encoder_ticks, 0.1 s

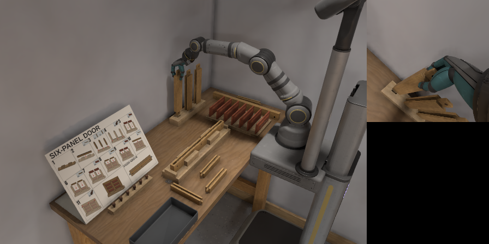R joints -16 37 -18 60 14 48 -5, 656 64 268, 0 0 -100, 100 6 0, 17, tips 13 24 105, 18 54 105, 3 53 105. Torso joints 589. Base. Camera -220 1212 979, 49 -67 -56, -81 -59 0
1871,2467,1841,2727,2204,2596,1997,17,13,24,105,18,54,105,3,53,105,589,0,0,2048

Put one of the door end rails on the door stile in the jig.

1878,2474,1838,2661,2200,2656,2005,2,14,37,102,17,46,103,3,48,103,589,0,0,2048
